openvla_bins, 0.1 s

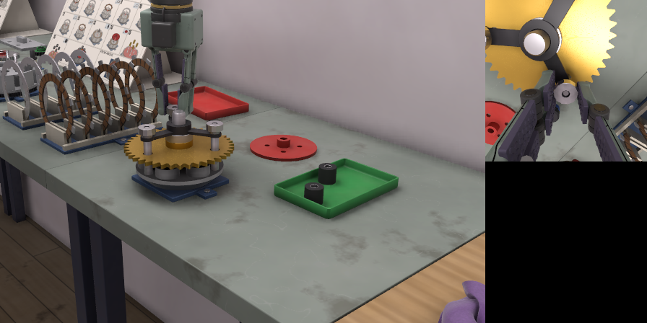R -109 -92 1040, -1 93 38, -97 -10 22, 23. Base. Camera 417, 1 -93 -38

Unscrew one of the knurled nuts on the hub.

128 128 128 129 86 111 26 128 128 128
